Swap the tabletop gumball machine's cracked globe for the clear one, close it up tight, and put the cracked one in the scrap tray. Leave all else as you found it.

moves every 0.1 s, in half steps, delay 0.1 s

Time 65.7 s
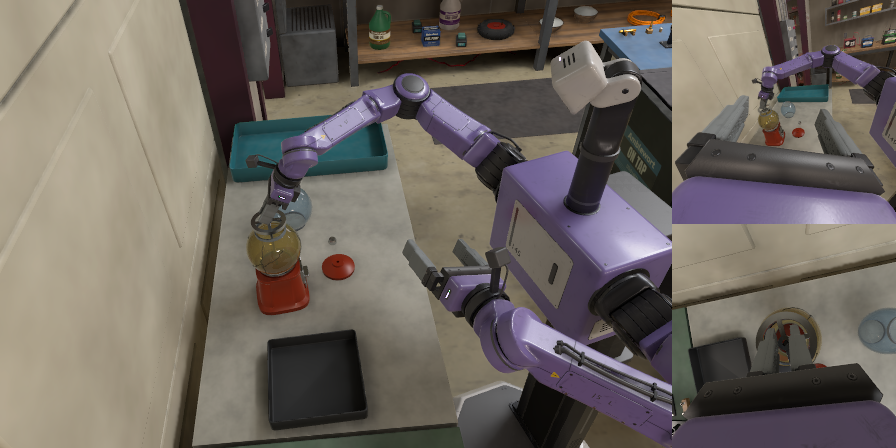C543 R437732502450586497494500600019e531683555 L526668410461507592586538534094e623683326

R500476500
hold
hold
hold
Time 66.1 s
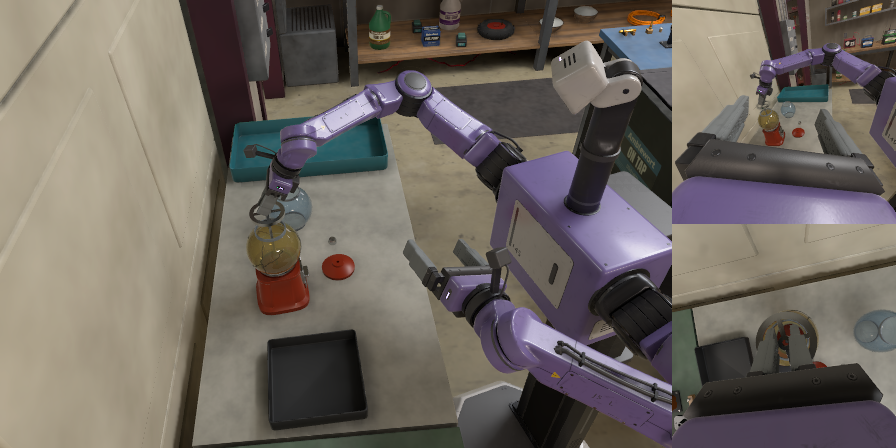C543 R437726502450586497494500600019e531681554 L526668409461507592586538534094e623683326

hold
R517490494500498500500
R537484485500496500500
R569488472500494500500
R596506462
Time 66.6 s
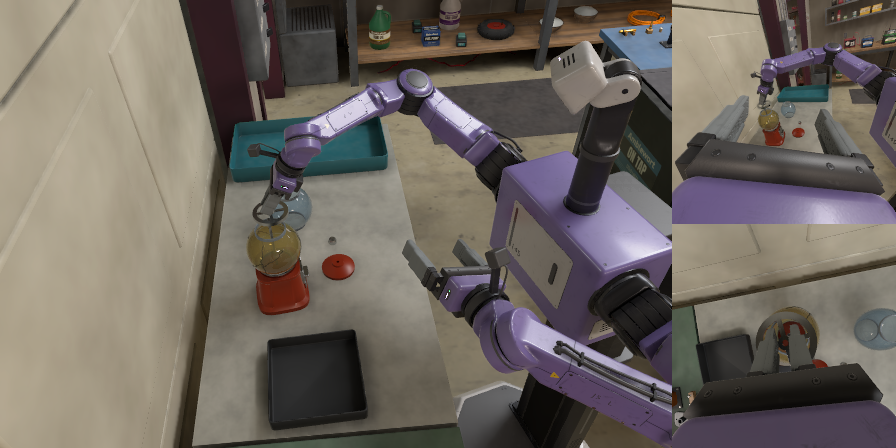C543 R440725501450586496493500600019e533681556 L526668409461507592586538534094e623683326

R608532461501494499500
R606558461501494499500
R594582464501494499500
R582600468499494499500
